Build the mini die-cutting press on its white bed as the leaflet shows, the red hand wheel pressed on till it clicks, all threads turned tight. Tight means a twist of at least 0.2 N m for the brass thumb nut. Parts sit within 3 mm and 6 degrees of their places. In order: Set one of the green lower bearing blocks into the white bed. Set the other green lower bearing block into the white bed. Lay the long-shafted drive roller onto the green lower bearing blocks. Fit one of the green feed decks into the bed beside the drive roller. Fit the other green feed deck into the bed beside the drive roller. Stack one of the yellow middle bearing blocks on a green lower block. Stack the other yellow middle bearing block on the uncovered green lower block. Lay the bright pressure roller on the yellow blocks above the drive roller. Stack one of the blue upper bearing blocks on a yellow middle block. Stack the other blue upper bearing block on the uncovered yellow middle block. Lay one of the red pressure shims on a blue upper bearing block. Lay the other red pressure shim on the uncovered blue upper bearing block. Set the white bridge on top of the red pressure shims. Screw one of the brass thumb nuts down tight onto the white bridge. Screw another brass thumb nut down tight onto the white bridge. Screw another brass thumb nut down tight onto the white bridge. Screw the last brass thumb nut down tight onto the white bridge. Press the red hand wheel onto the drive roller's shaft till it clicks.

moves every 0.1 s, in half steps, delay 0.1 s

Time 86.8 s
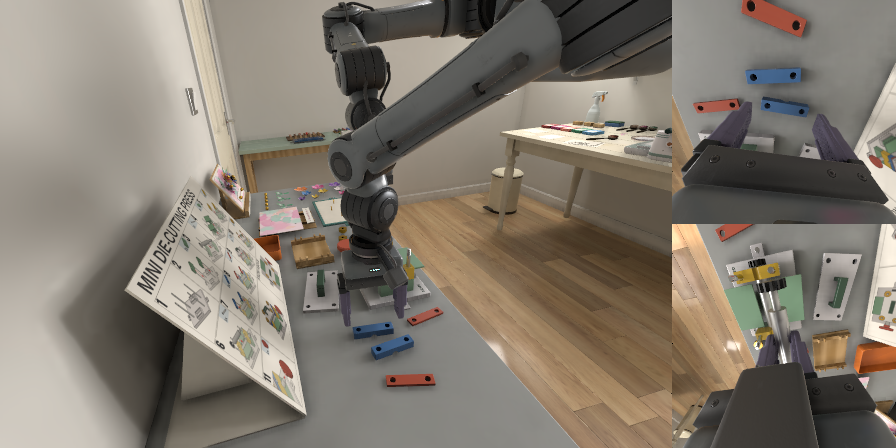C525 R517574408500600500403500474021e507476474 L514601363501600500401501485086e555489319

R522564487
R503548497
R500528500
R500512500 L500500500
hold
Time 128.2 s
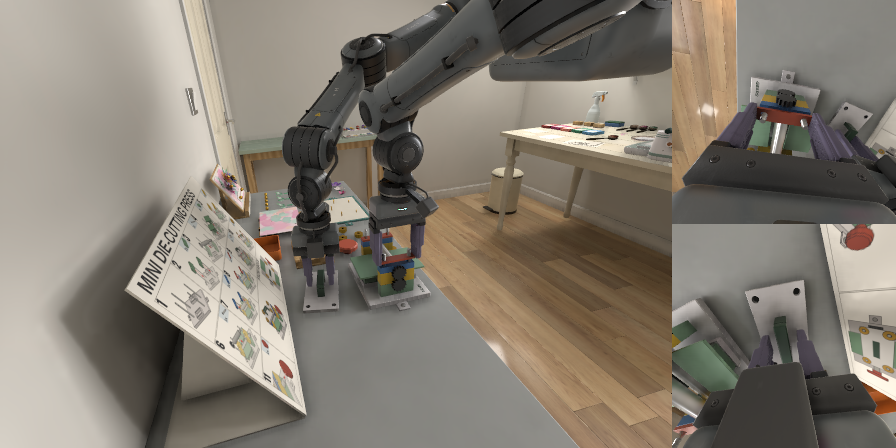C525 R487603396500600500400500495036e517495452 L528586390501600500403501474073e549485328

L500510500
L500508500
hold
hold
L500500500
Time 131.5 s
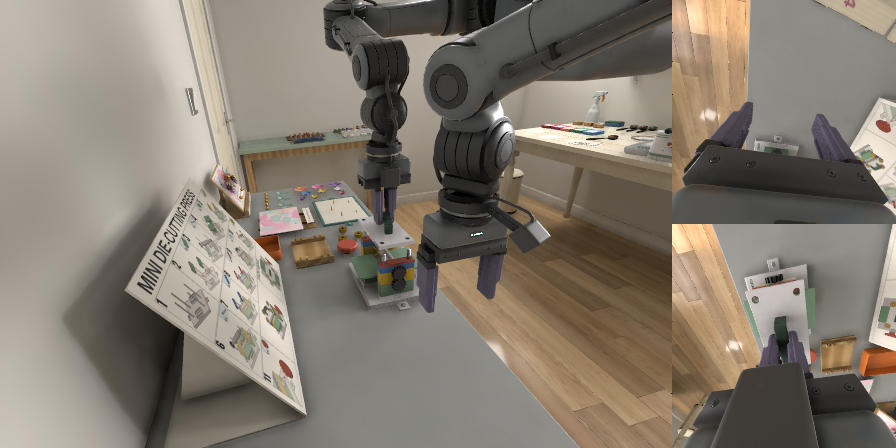C525 R524572404500600500403500474015e508473469 L543576344500600500403500474083e583474292

R500508500 L500500500
hold
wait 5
R500502500
R500506500
R500508500502500501500
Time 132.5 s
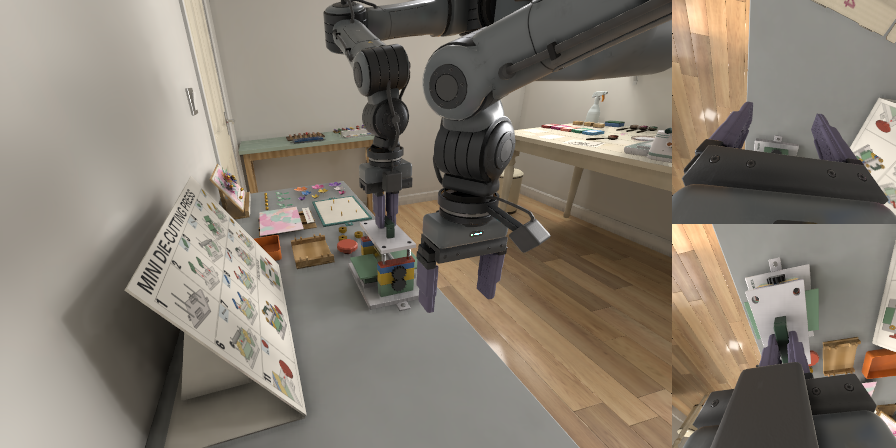C525 R524574404500600500403500474015e508475469 L543576344500600500403500474083e583474292

R500508500
R498510499
R498510499
R500510500
R500510500
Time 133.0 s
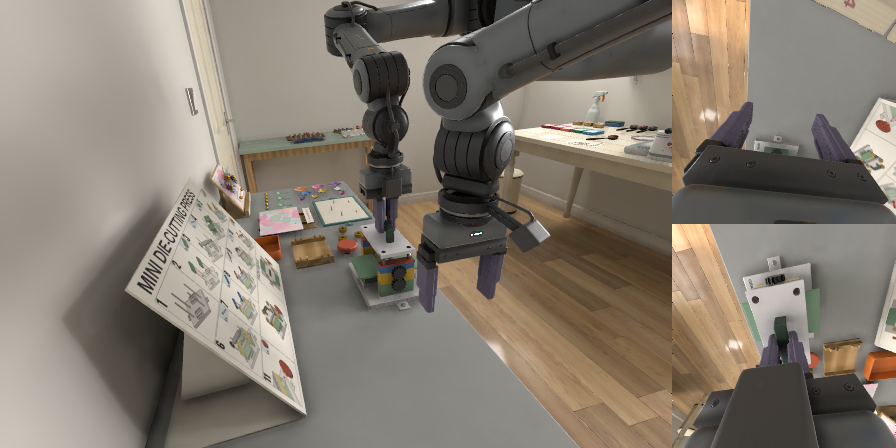C525 R524576404500600501403501474015e508477468 L543576344500600500403500474083e582474292

R500508500
R500508500
R500510500
R500510500
R500510500
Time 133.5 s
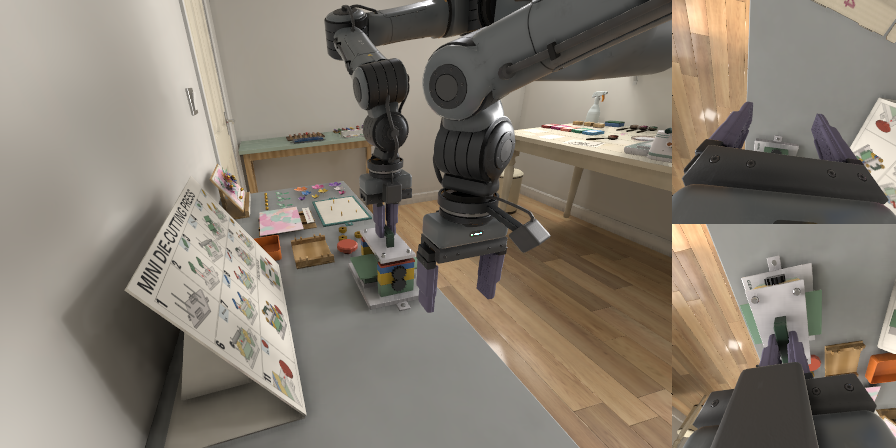C525 R524579404500600501403501474015e508478468 L543576344500600500403500474083e582474292

R500510500
R500508500
hold
hold
R500500500500500500500
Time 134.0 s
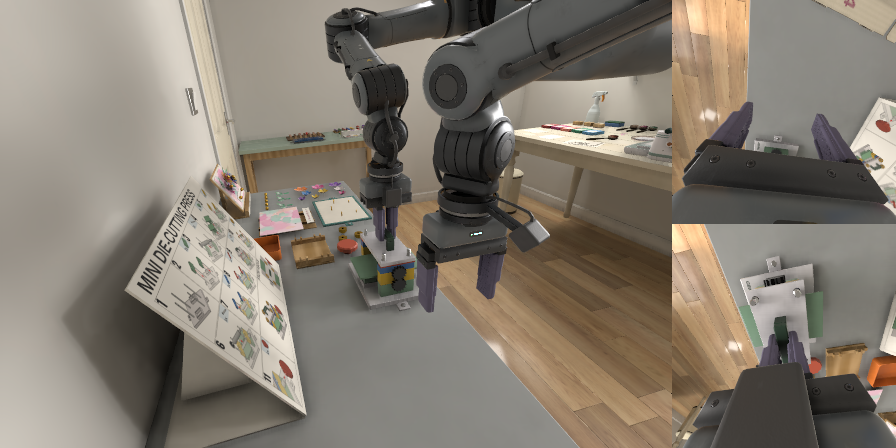C525 R524581404500600500403500474015e508480468 L543576344500600500403500474083e582474292

hold
hold
hold
R500500500500500500525
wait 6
R500490500502492501500
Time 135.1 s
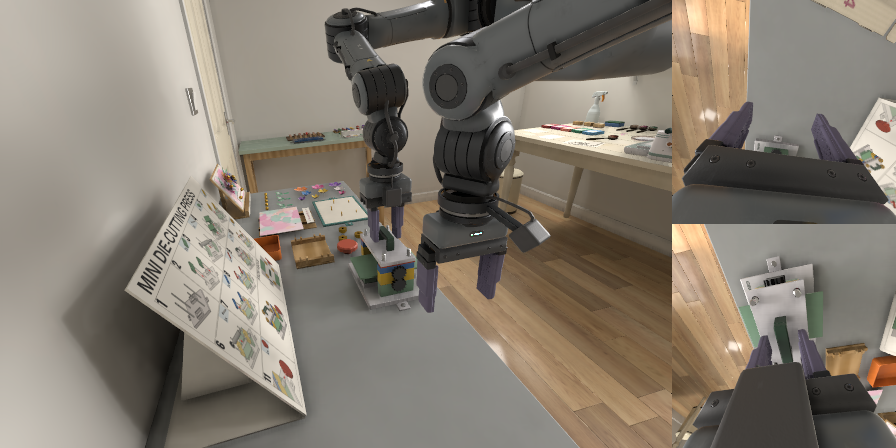C525 R524581404500600500403500474040e508480468 L543576344500600500403500474083e583474292

R500474500502478501500
R501458504500452500500
R503448513501426498500
R505454526501410498500
R508472539500404500500e494454529
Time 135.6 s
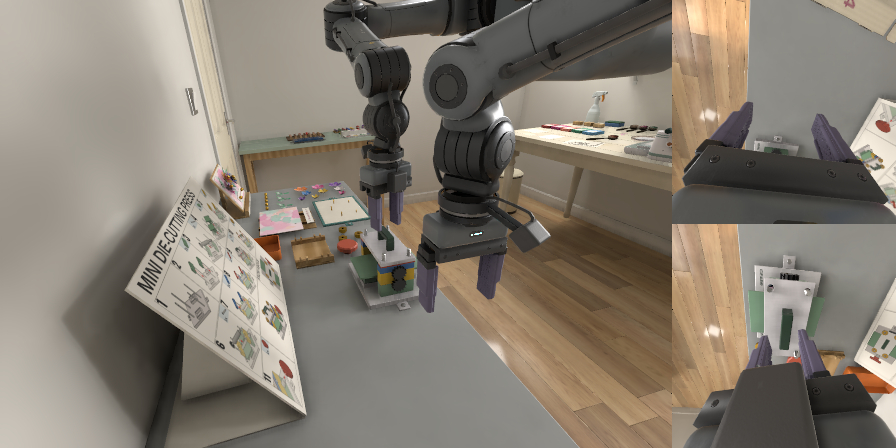C525 R524573405500600501419501442040e508472469 L543576344500600500403500474083e583474292

R510494548500404500500e496460528
R510514546498404499500
R511524542498404499500
R509530542500404500500
R508532538500404500500e499494510
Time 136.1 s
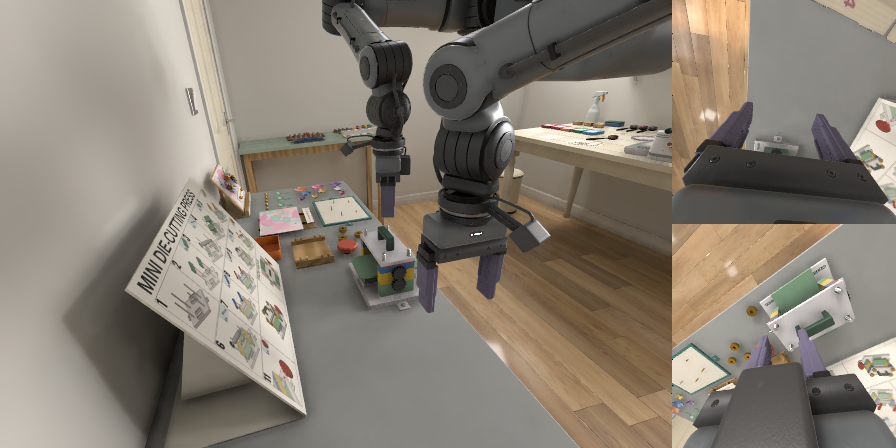C525 R527572418500600500498500400040e507464477 L543576344500600500403500474083e583474292

R509532536501402498500e500494506
R507534535500402500500e498508514
R509538536500404500500e496532530
R508542533500404500500e495544532
R508546533500404500500e499548533
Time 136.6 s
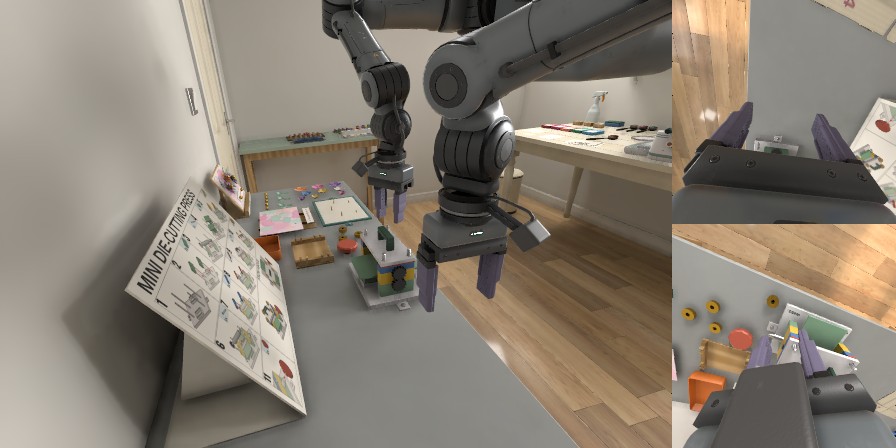C525 R529582428500600500579500439040e506467481 L543576344500600500403500474083e583475292

R507550529498404499500e503548528
R505560526500406500500e505560528
R505558520500426500500e509568529
R503552511500460500500e507552521
R501536504500484500500e505530504
